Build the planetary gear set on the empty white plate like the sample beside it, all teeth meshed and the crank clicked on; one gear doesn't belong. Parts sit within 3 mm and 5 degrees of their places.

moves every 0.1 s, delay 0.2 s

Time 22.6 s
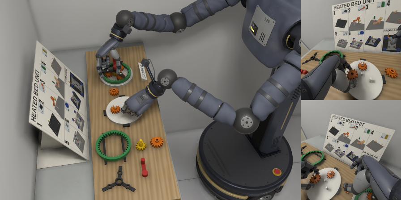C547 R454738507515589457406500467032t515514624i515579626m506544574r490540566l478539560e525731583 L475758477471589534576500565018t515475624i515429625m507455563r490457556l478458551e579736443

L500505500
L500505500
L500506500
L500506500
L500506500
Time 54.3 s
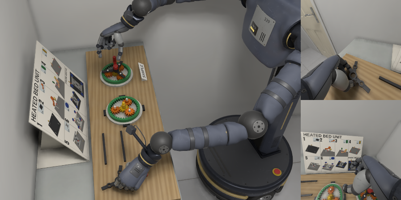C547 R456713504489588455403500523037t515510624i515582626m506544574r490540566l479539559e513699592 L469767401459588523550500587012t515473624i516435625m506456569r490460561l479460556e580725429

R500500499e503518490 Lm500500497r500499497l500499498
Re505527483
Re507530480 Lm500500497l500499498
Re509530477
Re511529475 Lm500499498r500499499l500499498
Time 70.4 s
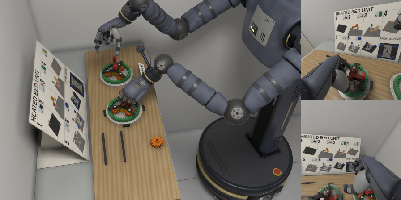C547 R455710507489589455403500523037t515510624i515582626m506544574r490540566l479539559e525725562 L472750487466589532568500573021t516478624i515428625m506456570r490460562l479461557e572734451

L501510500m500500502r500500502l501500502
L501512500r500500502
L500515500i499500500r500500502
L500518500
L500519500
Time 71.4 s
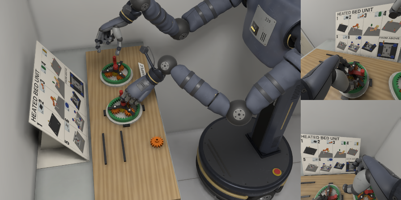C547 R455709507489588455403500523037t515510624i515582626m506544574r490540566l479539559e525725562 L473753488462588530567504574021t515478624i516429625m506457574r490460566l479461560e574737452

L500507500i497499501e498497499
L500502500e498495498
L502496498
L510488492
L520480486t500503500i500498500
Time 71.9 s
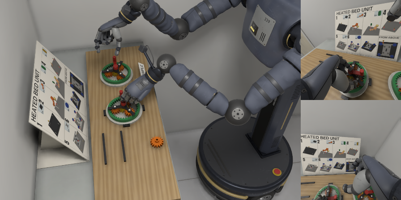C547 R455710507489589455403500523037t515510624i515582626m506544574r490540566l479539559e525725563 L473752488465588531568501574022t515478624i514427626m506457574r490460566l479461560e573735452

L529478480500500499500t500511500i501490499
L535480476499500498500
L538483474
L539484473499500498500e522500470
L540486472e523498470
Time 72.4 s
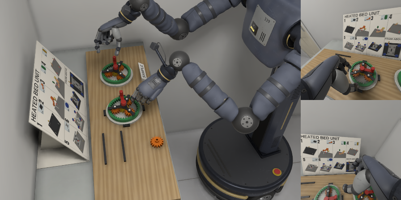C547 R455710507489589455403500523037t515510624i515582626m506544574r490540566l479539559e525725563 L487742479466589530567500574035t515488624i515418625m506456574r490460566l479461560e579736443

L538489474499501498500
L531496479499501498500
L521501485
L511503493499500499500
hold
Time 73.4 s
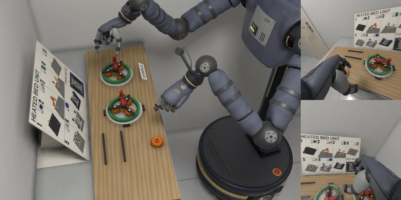C547 R455710507489589455403500523037t515510624i515582626m506544574r490540566l479539559e525725562 L507738465469591528568500574038t515489624i515417625m506456574r490460566l479461560e594737428

L465505521t500496500i500505500
L461506524501500501500t500497500i500505500
L459506525t500497500i500505500
L459507524501500502500t501500500i500501500e474491525
L460509524t501495499i501505499m500500499r500500499l500500499e476491524
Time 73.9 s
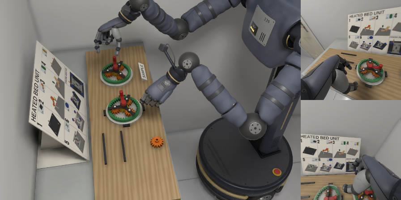C547 R454710507489589455403500523037t515510624i515582626m506544574r490540566l479539559e525725563 L491740474468590530568499574027t515482624i515425625m506456574r490460566l479461560e584736436

L463510523t500498500i500501500m500500501r500500501l500500499
L471512518501500501500t500496500i500504500m500500499r500501500
L480511512t500501501i500498501m500500501r500500501l500500501
L491507505500500501500t500495500i500505500m500500499r500500499l501500500
L498502501t500501500i500499500m500500501r500499500l500500501
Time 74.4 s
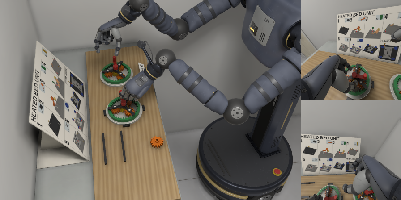C547 R454710507489589455403500523037t515510624i515582626m506544574r490540566l479539559e525725562 L472745485467589531568499573021t515478624i515428625m506457574r490460566l479461559e571732450

hold
Lr500500501
L499501499
L496505495
L493510490
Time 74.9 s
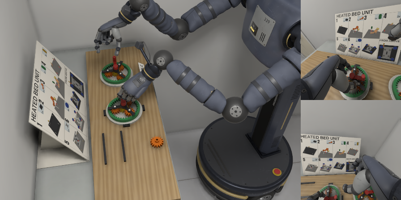C547 R455710507489589455403500523037t515510624i515582626m506544574r490540566l479539559e525725562 L471747486467589531568500573022t515479624i515427625m506457574r490460566l478461560e570732452

L495515492
L498517497t500496500i500504500
L500514500t500495500
L501510501t500495500i500504500
L501506500t500496500i500505500
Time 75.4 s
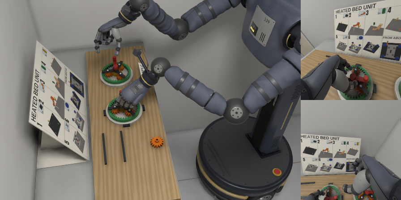C547 R455710507489589455403500523037t515510624i515582626m506544574r490540566l479539559e525725562 L469753483467589531568500573020t515478624i515429625m506457574r490460566l478461560e571733451

L500502500t500496500
R500500500 Li500505500
Lt500496500i500505500
Lt500496500i500505500
Li500503500
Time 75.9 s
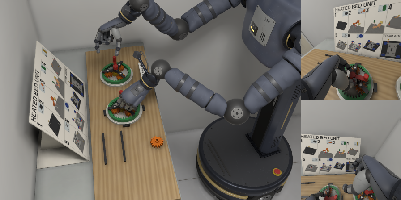C547 R455710507489589455403500523037t515510624i515582626m506544574r490540566l479539559e525725562 L469755483467589531568500573011t515471624i516435625m506457574r490460566l478461560e572734452

Lt500494498i501507498m500500499r500500499l501500499
Lt501487496i502514495m500500497r500500497l501500497
Lt502481493i503520492
Lm500500497r500500497
Lt502480493m500500497r500500497l501500497
Lm500500497r500500497
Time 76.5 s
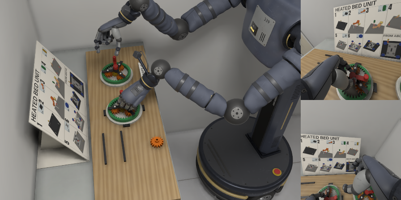C547 R455710507489589455403500523037t515510624i515582626m506544574r490540566l479539559e525725562 L469755483467589531568500573007t515470624i516438625m506457572r490460564l479461558e572734452

Lm500500497r500500497
L500498500m500500497r500500497l500500498
L500495500
L500493500m500500497r500499497l500500498
L500494500
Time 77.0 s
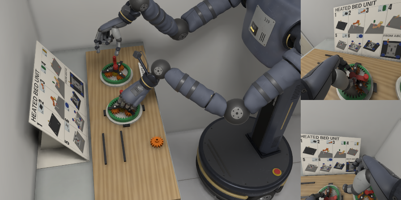C547 R455710507489589455403500523037t515510624i515582626m506544574r490540566l479539559e525725563 L469755483467589531568500573007t515469624i515439625m506456568r490460560l479461555e572734452

L500494500m500500497l500499498
L501494500
L501494500m500499498r499499499
L500494499
L500494500m500499499l500499499
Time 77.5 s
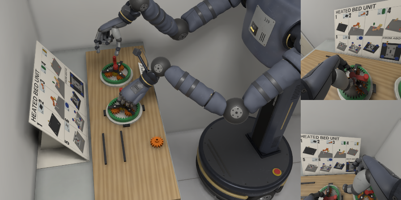C547 R455710507489589455403500523037t515510624i515582626m506544574r490540566l479539559e525725562 L469752484467589531568500573007t515469624i515438625m507456564r490459557l479460552e571733452

L500494500r500499499
L500494500e499496497
L500494500e499495497
L501494500
L501494500
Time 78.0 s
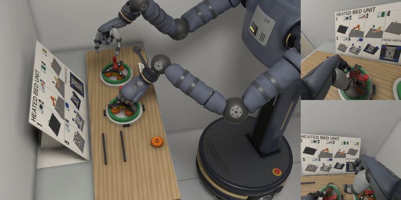C547 R455710507489589455403500523037t515510624i515582626m506544574r490540566l479539559e525725562 L469749483467589531568500573007t515469624i515438625m507455563r490458556l478459551e570732451

L500494500
L500494500
hold
L500499500
hold
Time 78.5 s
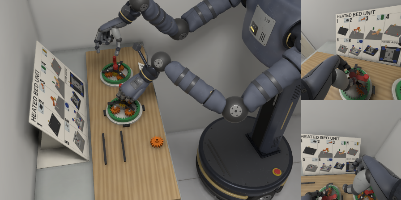C547 R455710507489589455403500523037t515510624i515582626m506544574r490540566l479539559e525725563 L469746483467589531568500573007t515469624i515438625m507455563r490458556l478459551e570730451

hold
L498496488
L496493475
L494495464
L493498459
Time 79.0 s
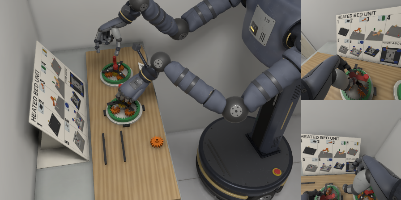C547 R454710507489589455403500523037t515510624i515582626m506544574r490540566l479539559e525725563 L468744480467589531568500573007t515469624i515438625m507455563r490458556l478459551e570730450

L493501457
L493503458500500501500e506494482
L493506458e505494483
L493508458
L493511461
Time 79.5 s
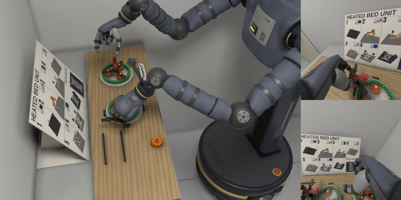C547 R455710507489589455403500523037t515510624i515582626m506544574r490540566l479539559e525725563 L465745458466589531568500573007t515469624i515438625m507455563r490458556l478459551e572727441

L494513465
L496515473
L497516482
L498515491
L499513496
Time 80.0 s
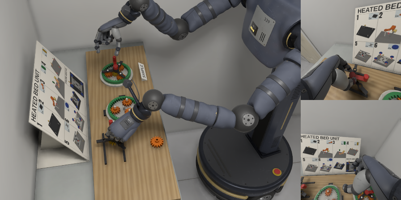C547 R455710507489589455403500523037t515510624i515582626m506544574r490540566l479539559e525725563 L462752440466589531568500573007t515469624i515438625m507455563r490458556l478459551e574725436

L500510500
L501508500
L501504501
L500502500
hold
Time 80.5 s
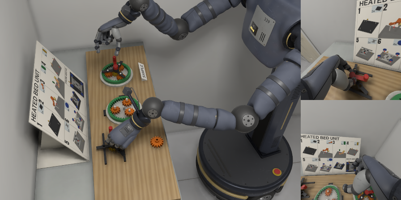C547 R455710507489589455403500523037t515510624i515582626m506544574r490540566l479539559e525725563 L461758438466589531568500573007t515469624i515438625m507455563r490458556l478459551e575727437

hold
hold
Lt500486496i502513496r500499500l500499500
Lt500496499i501504499r500499500l500499500
Lt500501500i500499500r500501500l500501500
Lt500502500i500498500r500501500l500501500
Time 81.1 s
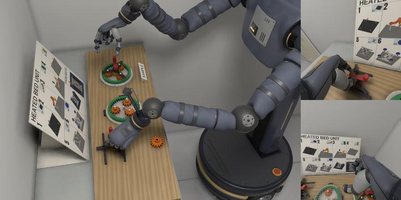C547 R455710507489589455403500523037t515510624i515582626m506544574r490540566l479539559e525725563 L461758438466589531568500573008t515469624i515438625m507455563r490458556l478459551e575727437

Lt500503500i500497500
L501497501t500505500i500496500m500500501
L503484504501500500500t500507500i500493500m500500502r500501504l501501503
L505471510502501502500t500504500i500496500m500502507
L513473524505503505500t500507500i500492500m500502508r500501507l501501506e511505491
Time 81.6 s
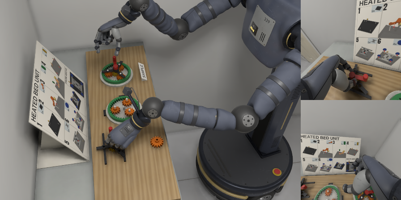C547 R454710507489589455403500523037t515510624i515582626m506544574r490540566l479539559e525725563 L462757438466589531568500573015t515474624i515433625m507455563r490458556l478459551e575727437

L521485539508505507500t500506500m500501507
L525496546509506508500m500500505r500500504
L526502548510506508500r500500502l500500502
L525507548510506508500r500500502l500500502
L524510546509505508500r500500502
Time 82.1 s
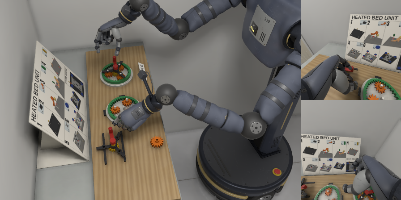C547 R455710507489589455403500523037t515510624i515582626m506544574r490540566l479539559e525725563 L470747456459580544573500568026t515482624i515424625m507457573r490460564l479461557e582732434

L519513537508504506500
L513514525506503504500l501500501
L506509512503502502500
hold
L500500500
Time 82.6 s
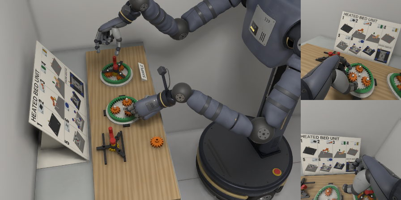C547 R455710507489589455403500523037t515510624i515582626m506544574r490540566l479539559e525725563 L480753476454568557578499563027t515483624i515424625m507457574r490460566l479461559e593746439

hold
L499500500
L492504500e495498500
L486509500499499501500e492498504
L488514499
L494516500500499500500t500496500i500504500
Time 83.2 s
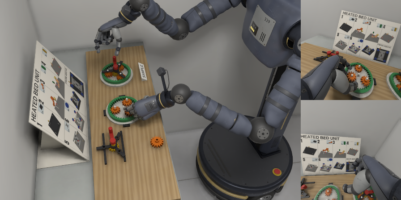C547 R455710507489589455403500523037t515510624i515582626m506544574r490540566l479539559e525725563 L478754476454568557578500562027t515483624i515424625m507457574r490460566l479461559e593746440

L498516500t500495500i500505500
L500512500
L500507500t500496500i500505500
Li500505500
Lt500499500i500502500
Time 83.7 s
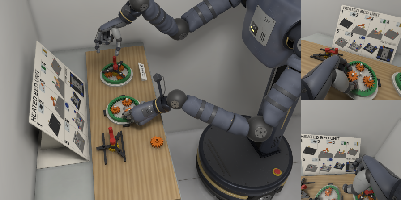C547 R455710507489589455403500523037t515510624i515582626m506544574r490540566l479539559e525725563 L475762476454568556577500563021t515478624i515429625m507457574r490460566l479461559e592747442

L501501500t500495499i500506498m500500499r500500498l500500499
Lt501490498i501510497m500500497r500500497l500500497
Lt500490498
Lt500489498i501510498m500500497r500500497
Lm500500497r500500497l501499498
Lm500500497l501499498
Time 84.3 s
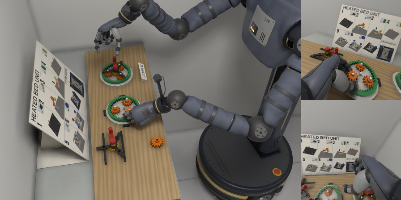C547 R455710507489589455403500523037t515510624i515582626m506544574r490540566l479539559e525725563 L475762476454568556577500563018t516477624i515431625m507457571r490460563l479461557e593747442

Lm500500497r500500497l501499498
L500500500i501511498m500500497r500500497l500500498
L500498500
L500496500m500500497r500499497l500500498
L500494500
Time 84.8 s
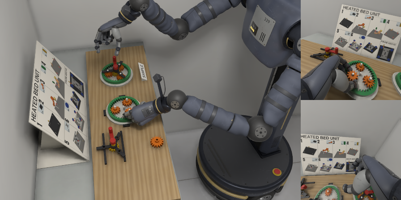C547 R455710507489589455403500523037t515510624i515582626m506544574r490540566l479539559e525725563 L475762476454568556577500563018t516476624i515431625m507457566r490460559l479460554e593747442

L500493500
L500493500t500490498m500499499r499499499l500499499
L500493500
L500494500
L500494500t500490498m500499499r500499499l500499499
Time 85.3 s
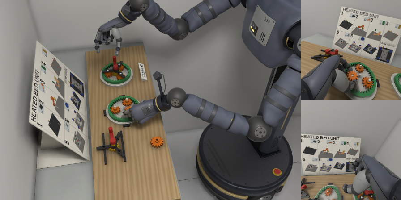C547 R455710507489589455403500523037t515510624i515582626m506544574r490540566l479539559e525725563 L475759476454568556577500563018t515477624i515431625m507456564r490458557l479459552e592747442

L500494500
L500493500
L500493500
L500494500
L500495500
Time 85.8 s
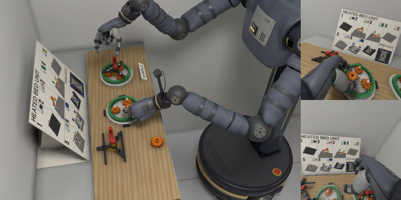C547 R455710507489589455403500523037t515510624i515582626m506544574r490540566l479539559e525725563 L475756476454568556577500563018t515477624i515431625m507455563r490458556l478458551e591746442

L500494500
L500495500
hold
hold
hold
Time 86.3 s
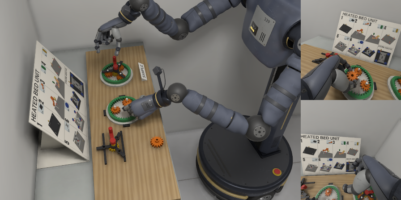C547 R455710507489589455403500523037t515510624i515582626m506544574r490540566l479539559e525725563 L475753476454568556577500564018t515477624i515431625m507455563r490458556l478458551e590745441

L500497499496500497500
L500495498491500494500
L500494496487501492500
L501495493486501490500e483481493
L503494487485501489500
L504495482484500489500
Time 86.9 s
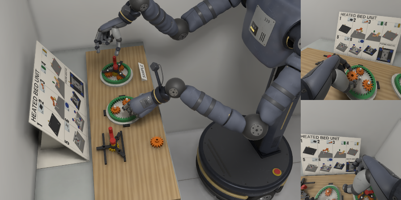C547 R455710507489589455403500523037t515510624i515582626m506544574r490540566l479539559e525725563 L475752475459578548578501563018t515477624i515431625m507455563r490458556l478458551e586742441

L504496479484501489500
L504497477485501489500
L505499474485501489500
L506500473484501489500
L507500471484500489500
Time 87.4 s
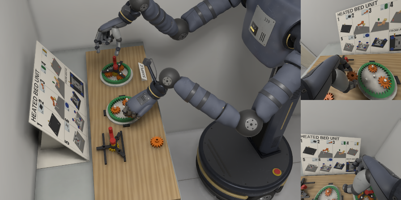C547 R455710507489589455403500523037t515510624i515582626m506544574r490540566l479539559e525725563 L478750464478594524579503561018t515477624i515431625m507455563r490458556l478458551e579731437

L507501470485500489500
L506502469485501489500
L506503468484501489500
L507504469484500489500
L507505471485500489500e496487495
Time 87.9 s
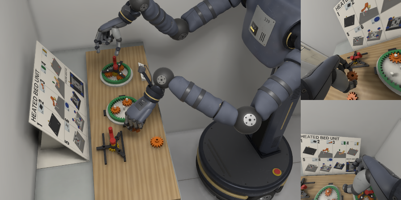C547 R455710507489589455403500523037t515510624i515582626m506544574r490540566l479539559e525725563 L482751447499600496580503559018t515477624i515431625m507455563r490458556l478458551e576723433

L506506472485501489500
L505507473484501489500
L505509475484501490500
L505510478485501490500
L504510482485501489500
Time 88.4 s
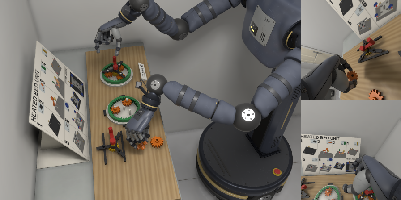C547 R455710507489589455403500523037t515510624i515582626m506544574r490540566l479539559e525725562 L487754430519593468582503558018t515477624i515431625m507455563r490458556l478458551e573718432

L503510486486501490500
L502509490488500492500
L501509493491500494500
L501510495
L501511497
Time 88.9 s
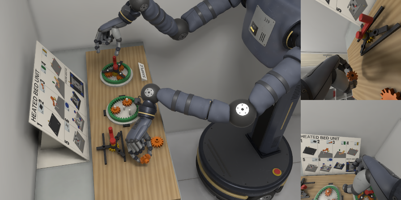C547 R455710507489589455403500523037t515510624i515582626m506544574r490540566l479539559e525725562 L489759420535576445583502556018t515477624i515431625m507455563r490458556l478458551e570717435

L501508499
hold
Lt499490498i502510498
hold
hold
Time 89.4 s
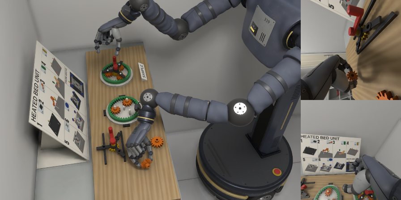C547 R455710507489589455403500523037t515510624i515582626m506544574r490540566l479539559e525725562 L490763418537573443583502556018t515477624i515431625m507455563r490458556l478458551e570718437

L500502500499500500500
L500504500
L500505501
L500504500
L500502500
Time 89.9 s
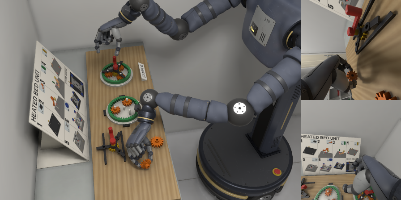C547 R455710507489589455403500523037t515510624i515582626m506544574r490540566l479539559e525725562 L490763419537573442583503556018t513476624i516431625m507455563r490458556l478458551e569718437

Lt502490498
hold
hold
Lt500495499i500505499
L500500501t499500500i500499500
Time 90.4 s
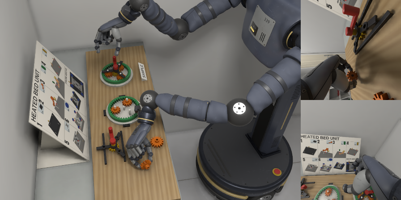C547 R455710507489589455403500523037t515510624i515582626m506544574r490540566l479539559e525725562 L490765419537573442583503556018t514477624i516431625m507455563r490458556l478458551e569719438

Lt499501500i500498500
Lt499503500i500497500
Lt500504500i500497500
L500499500t500508500i500492500m500501503r500501502l500501501
L500493499503500502500t501510500i500489500m500501507r500503503l501503503
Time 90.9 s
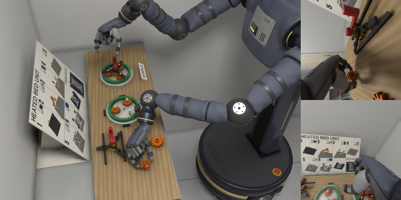C547 R455710507489589455403500523037t515510624i515582626m506544574r490540566l479539559e525725562 L490765419537573442583503556021t513478624i516429625m507455563r490458556l478458551e569719438

L501487499506500504500m500502507r500502506l500501504
L502487498510500506500m500501507r500501504l501503504
L503490498513500508500t501502500m500500505r500500503l500501506
L504491497515500509500r500500502e516498479
L504492497515500509500r500500502
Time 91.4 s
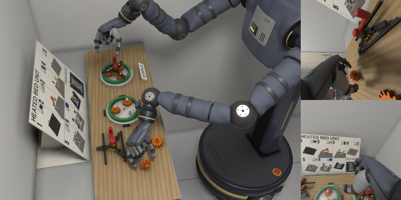C547 R455710507489589455403500523037t515510624i515582626m506544574r490540566l479539559e525725563 L490761419532579448583502556037t514489624i515417625m507457570r490460561l478460555e572718434

L504493496515500510500m500500501r500500502
L505494496516500510500r500500502
L505493496516500510500r500500502
L506494496515500509500r500500502
L506495496515501509500
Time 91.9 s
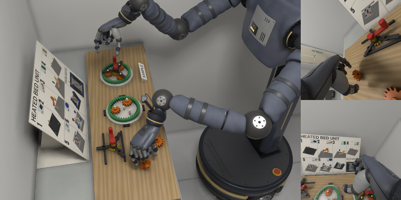C547 R455710507489589455403500523037t515510624i515582626m506544574r490540566l479539559e525725563 L491757418516595473583502556038t515490624i515417625m507457574r490460564l478461559e582719423

L505496496515501510500
L506497496515500510500
L506498496515500509500
L506498495516500509500
L506498496516500510500
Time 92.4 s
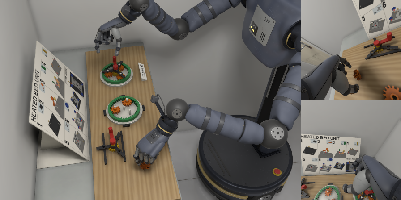C547 R455710507489589455403500523037t515510624i515582626m506544574r490540566l479539559e525725563 L494755417498600500583502556038t515490624i515417625m507457574r490460566l478461559e594722417

L506499496515500510500e523505491
L505501496515500510500t500496500i499504500e521504492
L505501496515500510500i500504500e520506495
L505502496515501509500i500503500
L504502497515501509500t500497500i500503500
